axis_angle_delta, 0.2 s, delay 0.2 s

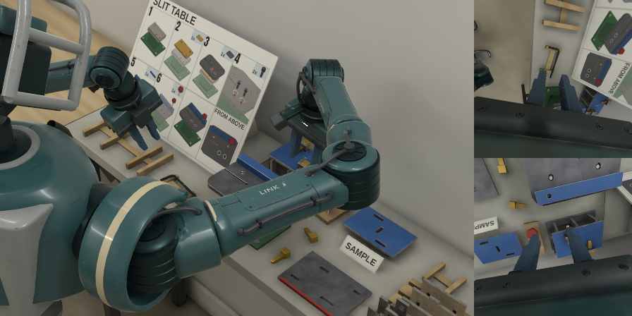R 566 -210 147, 4 13 -99, 24 96 14, 43. L 451 90 153, 31 -10 -94, 89 -31 33, 22. Base. Camera -498 -694 1070, 67 40 -62, 52 -86 0

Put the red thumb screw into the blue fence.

right position: 1.5 -4.5 -1.9; rotation: -0.11 0.12 -0.99 44.4
left position: 0.0 0.0 0.0
base: 0.0 0.0 0.0
